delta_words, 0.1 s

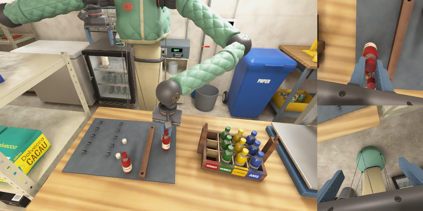R -309 245 856, 0 100 0, -98 0 18, 110. L 31 509 450, 0 100 0, -97 0 25, 20. Base. Camera 643, 0 62 78, 100 1 0

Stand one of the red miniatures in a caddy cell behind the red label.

R right 0 tipaway 0 L right 1 up 42 away 1 close 20 B500500500
